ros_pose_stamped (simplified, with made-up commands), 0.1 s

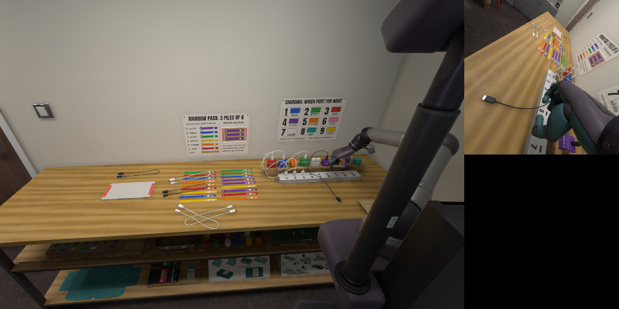R 603 -91 133, 1 1 -100, 0 100 1, 15, tips 17 26 106, 17 69 108, 6 43 74, -10 40 66, -22 39 59. Base. Camera -391 468 823, 85 2 -52, 2 -100 0
pose: {position: {x: 0.6026, y: -0.0915, z: 0.1329}, orientation: {x: 0.000, y: 1.000, z: 0.004, w: 0.007}}
gripper: {position: 0.0153}
thumb: {thumb_x: 0.0173, thumb_y: 0.0257, thumb_z: 0.1062}
index: {index_x: 0.0174, index_y: 0.0685, index_z: 0.1078}
middle: {middle_x: 0.0064, middle_y: 0.0434, middle_z: 0.0742}
ring: {ring_x: -0.0102, ring_y: 0.0404, ring_z: 0.0658}
little: {little_x: -0.0216, little_y: 0.0388, little_z: 0.0594}
base: {forward: 0.0000, left: 0.0000, turn_left: 0.000}

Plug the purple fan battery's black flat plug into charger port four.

pose: {position: {x: 0.5692, y: -0.0885, z: 0.1062}, orientation: {x: 0.011, y: 0.988, z: 0.004, w: -0.155}}
thumb: {thumb_x: 0.0178, thumb_y: 0.0251, thumb_z: 0.1060}
index: {index_x: 0.0174, index_y: 0.0684, index_z: 0.1077}
middle: {middle_x: 0.0064, middle_y: 0.0435, middle_z: 0.0735}
ring: {ring_x: -0.0103, ring_y: 0.0405, ring_z: 0.0655}
little: {little_x: -0.0211, little_y: 0.0393, little_z: 0.0591}
base: {forward: 0.0000, left: -0.0002, turn_left: 0.000}
